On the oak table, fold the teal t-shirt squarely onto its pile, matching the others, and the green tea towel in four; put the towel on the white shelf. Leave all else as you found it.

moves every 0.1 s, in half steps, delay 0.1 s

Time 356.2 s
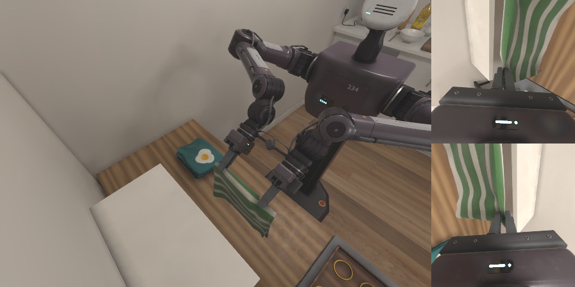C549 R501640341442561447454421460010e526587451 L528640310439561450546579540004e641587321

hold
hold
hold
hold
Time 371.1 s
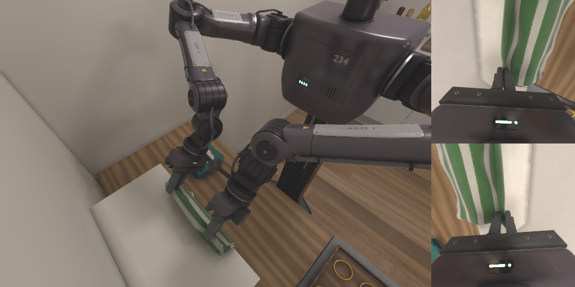C549 R464634319450574455444433451010e478554418 L491634288448574457556567548004e589549288

R471510473502500496500 L470510472504500497500
R470508475505500496500 L471510473504500497500
R471510473505500496500 L471508473503500495500
R471510473503500495500 L470510472503500495500
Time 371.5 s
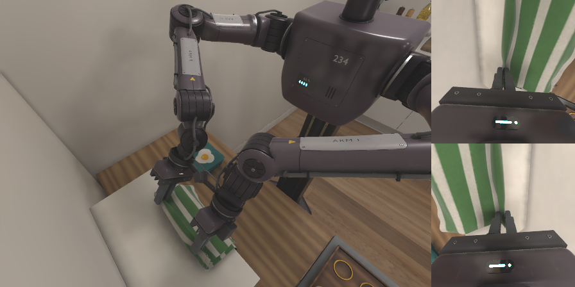C549 R457636312453577457442436449010e479556413 L484637281450577459558564550004e586553289

R470508475503500495500 L469508474504500497500
R470508475504500497500e514508462 L470508475504500497500
R471506473504500497500 L472506476505500496500
R471502473503500495500 L473504474505500496500
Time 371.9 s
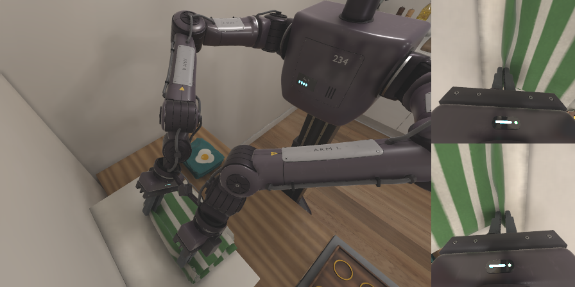C549 R449639306456580459440440447010e481558407 L476639275453580462560561552004e580556292

R472502476503500495500 L473504474503500495500
R472502476504500497500 L473502474502500496500
R473502479504500497500 L474502477504500497500
R486500488 L486498488
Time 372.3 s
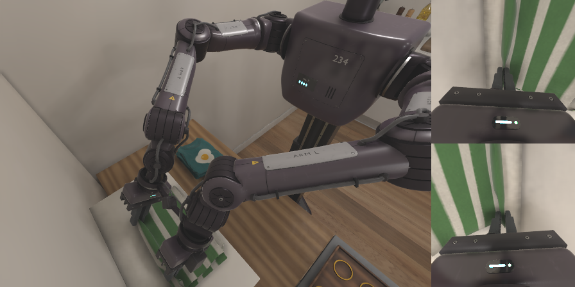C549 R442640300458582462438443446010e484561399 L469640269456582464562557554004e573560297

L499498497
hold
L507496504
hold
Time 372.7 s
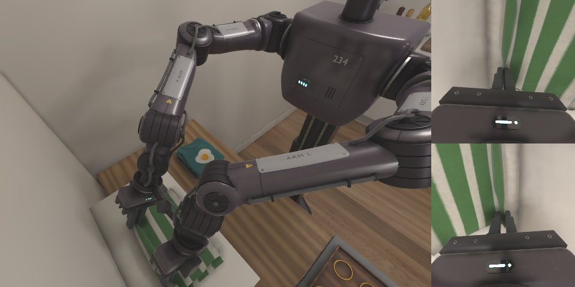C549 R441640299459583462438444445010e486562396 L468640267456583465562556554004e571562299

hold
L504500500
hold
L506496501
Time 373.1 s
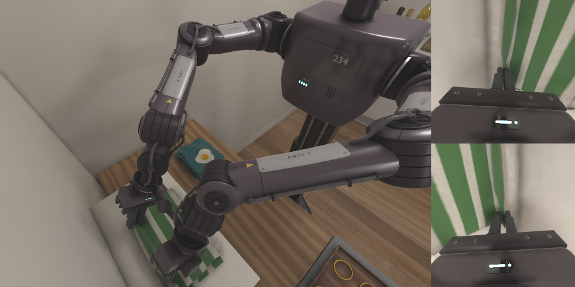C549 R441640299459583462438444445010e486562396 L468640267456583465562556554004e571561298

hold
hold
hold
R496504498 L499504497501500498500
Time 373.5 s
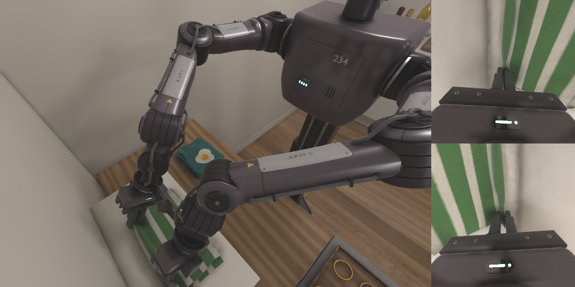C549 R441640299459583462438444445010e486562396 L468640267456583465562556554004e571561298

R494508494501500498500 L494510494
R494510494 L494510494
R496506495 L496506495501500498500
R499504497501500498500 L499504497
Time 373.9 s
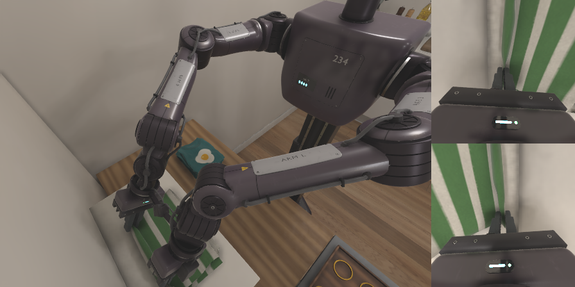C549 R439642297460583462437445445010e487564394 L466642266457583465563555555004e569563300

R498500499501500498514 L500500500500500500521
L503498499500500500500
R502496501 L504496500
R502494501 L503496499
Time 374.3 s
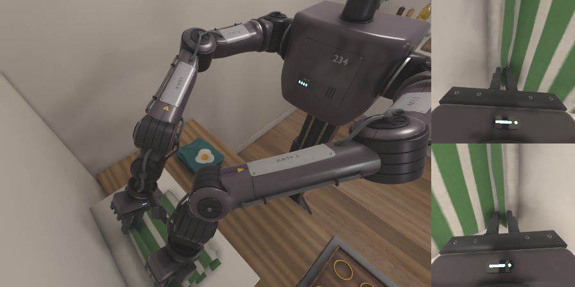C549 R438643296460584463437446445023e488565392 L466642265458584466563555555016e568565302

R500494500 L501494498
R496494498499502502500 L499494497499500502500
R495496497 L497496496
R494496494498500504500 L494498494499500502500
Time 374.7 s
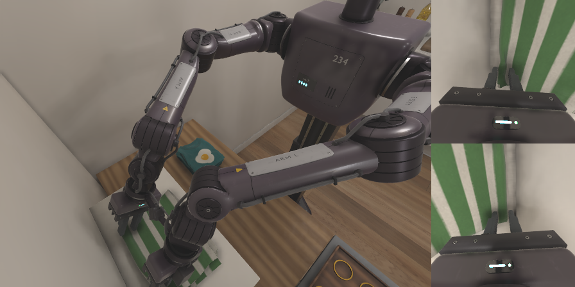C549 R437642295460584463437445445024e489565391 L464641264457583465563555555025e567565303

R492496493 L494496494496500503500
R494498494496500503500 L497496494496500503500
R496496498 L500496496
R501490503499500502500 L504490500499500502500
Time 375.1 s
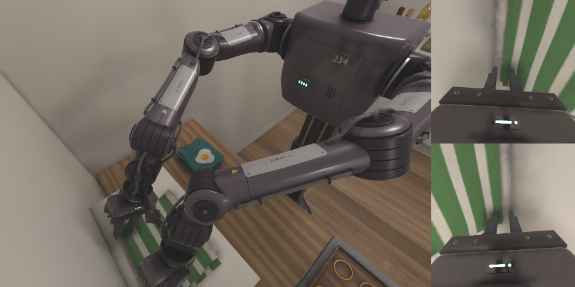C549 R435641293458582461438443446024e490566390 L462641262456582464562557554025e565566305

R504480505499500502500 L505480503498500504500
R506472506499500502500 L508472502
R506468506498500504500 L509468505499500502500
R508468507 L511468506496500503500
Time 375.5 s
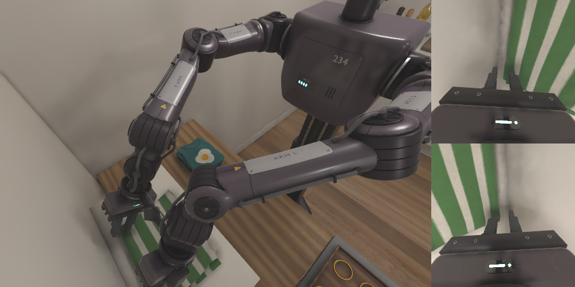C549 R435637293457581460439442447024e489564391 L462637262455581463561558553025e566564303

R510470510499500502500 L513470509e504478500
R516468513497500501500e496480512 L517470514499500502500e509476496
R522470519496500503500 L523470517499500502500
R523468524 L527470521498500504500
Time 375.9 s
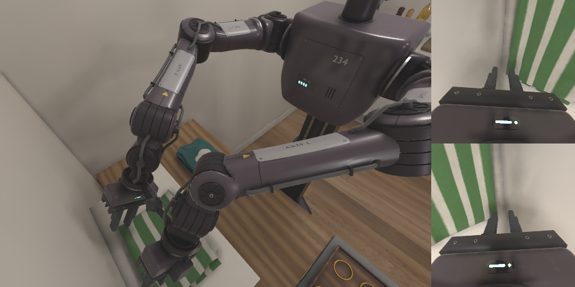C549 R437630295456580459440440448024e487559395 L464630264453580462560560552025e570558301

R526470523499500502500 L527470521
R517482514 L517480514
L509494505
hold
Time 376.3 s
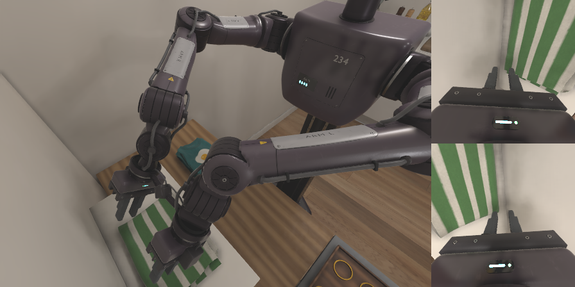C549 R441625299455579458441438448024e485555401 L469625268452579461559562552025e575553297

hold
hold
hold
R506494506
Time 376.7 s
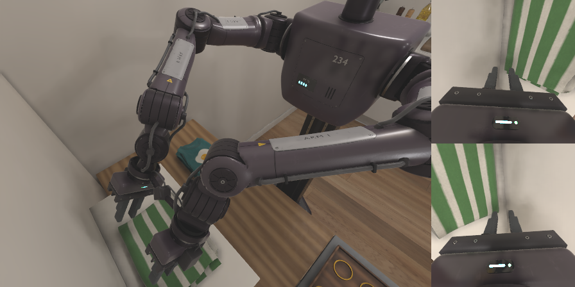C549 R441626298455579458440439448024e485555400 L468626267452579461560561552025e575553297

R508494507 L504496505
hold
L504498502
R502500501
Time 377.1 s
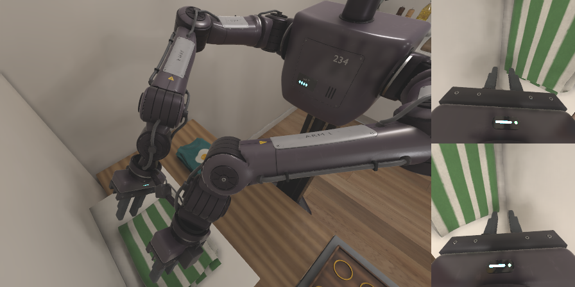C549 R441625299455579458440438448024e485554401 L468625268452579461560562552025e575553297

hold
R511494508499500502522 L511494508499500502521
R529482522 L529482522
R543474534499500502540 L544474533497500501540
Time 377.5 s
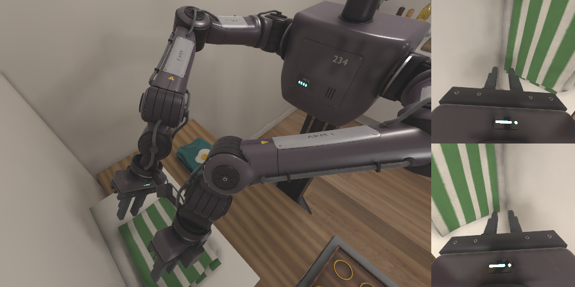C549 R443625300454579458441438448024e484554402 L470625269452578461559562551025e576552296

R548472537 L550472538
R550476538497500501540e495482527 L550478538499500502540
R548480537497500501535 L548482537499500502538
R548486537499500502531 L550486538499500502534e528480490
